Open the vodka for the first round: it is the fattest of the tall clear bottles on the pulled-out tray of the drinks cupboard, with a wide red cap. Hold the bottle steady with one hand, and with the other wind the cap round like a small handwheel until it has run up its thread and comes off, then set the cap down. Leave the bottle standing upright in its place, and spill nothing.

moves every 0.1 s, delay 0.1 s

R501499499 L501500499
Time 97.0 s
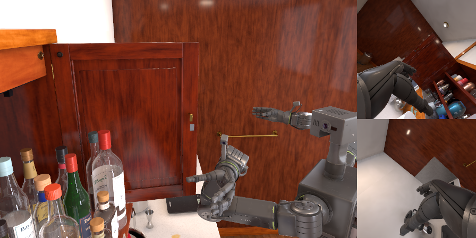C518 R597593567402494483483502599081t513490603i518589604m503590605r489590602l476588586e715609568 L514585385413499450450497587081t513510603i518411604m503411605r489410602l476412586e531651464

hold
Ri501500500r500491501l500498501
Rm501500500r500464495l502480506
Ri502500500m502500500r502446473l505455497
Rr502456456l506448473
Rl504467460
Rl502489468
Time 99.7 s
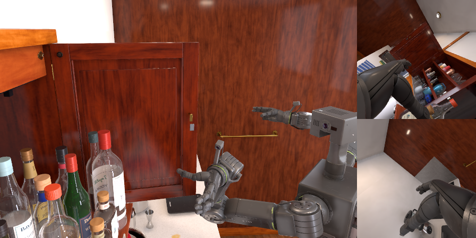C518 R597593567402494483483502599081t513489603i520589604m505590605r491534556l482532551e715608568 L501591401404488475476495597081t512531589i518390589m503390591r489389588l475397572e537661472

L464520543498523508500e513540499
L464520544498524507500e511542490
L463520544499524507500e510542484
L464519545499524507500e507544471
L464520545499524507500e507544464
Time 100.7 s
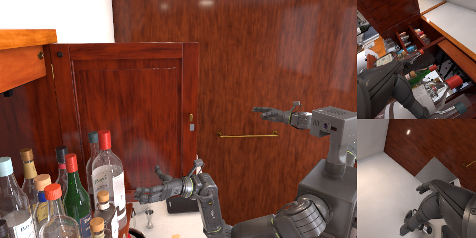C518 R597593567402494483483502598081t513489603i520589604m505590605r491534556l482532551e715608568 L474605435410470531533499594081t512531589i518390590m503390591r489389588l474396571e544688460

L495503508500504501500
hold
L500500500
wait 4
L502499498
L502498498
hold
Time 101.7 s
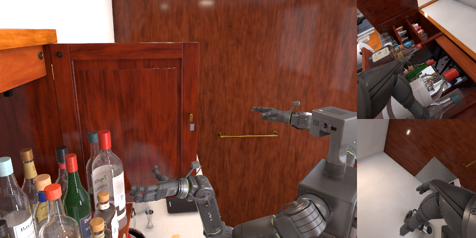C518 R597593567402494483483502598081t513489603i520589604m505590605r491534556l482532551e715608568 L473605437411469534536500593081t512531589i518390590m503390591r489389588l474395571e545689460

hold
hold
Lt500499501i500501501r500501501l500500499
L497500499m500500501
L492500499500498500500t500498502i500503502m500502502r500503502l501501501
L484500500500496500500t500497502i500502501m500501501
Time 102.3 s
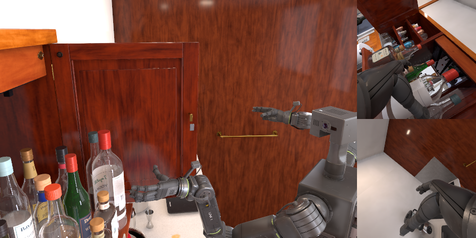C518 R597593567402494483483502598081t513489603i520589604m505590605r491534556l482532551e715608568 L472605437411469534536500593081t512531589i518391590m503390591r489390589l475397572e544688460

L475499500500494500500t500491506i500505503m500503501r500504503l501502502
R501500499 L468499502500493500500t500497503i500503503m500504503l500501501
L463499502500492500500t500497503i500501501m500502501r500504503l500501501
L463500503500492500500t500503498i500499500m500501501r500501501e493484508
L465500503500493500500t500499501i500503502m500503503r500502502l501500500
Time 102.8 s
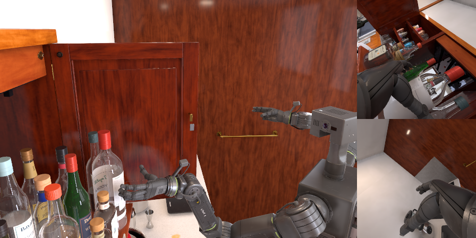C518 R597593567402494483483502599081t513489603i520589604m505590605r491534556l482532551e715608568 L462605437409469528529500596081t512525594i518395593m503394594r489394592l476400576e543685463

L470499503500495500500i500501501m500500501l500500499
L474499503500496500500t500491505i500506503m500503501
L479499502t500499501i500502502m500502502
L484499501t500494503i500504502m500504501
L489500500t500504498i500499500m500501501
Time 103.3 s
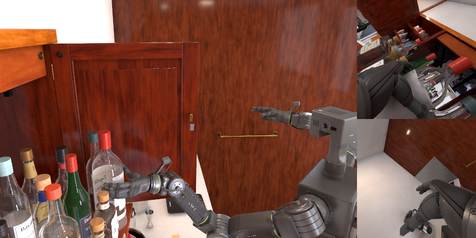C518 R597593567402494483483502599081t513489603i520589604m505590605r491534556l482532551e715609568 L449605438407469521522500598081t513521597i517398596m503396596r489396594l477402578e540677465

L493500500t500498501i500502501m500501500
Lt500504498i500498499m500499500
hold
Ll499498498
Lt500499501i500501501m500501501r500503502l499500500
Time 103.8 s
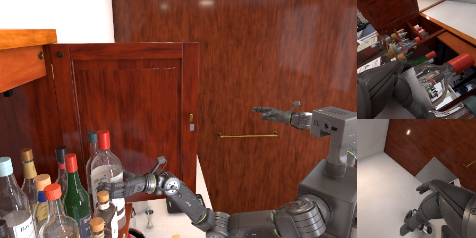C518 R597593567402494483483502598081t513489603i520589604m505590605r491534556l482532551e715609568 L447605438407469520521500598081t513523596i517398596m503397597r489396594l476402577e539676465

Lt500492505i500507505m500507505r500509506
Lt500488507i500511507m500511507r500512508l500501501
Li500512507m500511507r500512506
Li500512505m500512504r500513503
Lt500506497i500506502m500512502r500512501
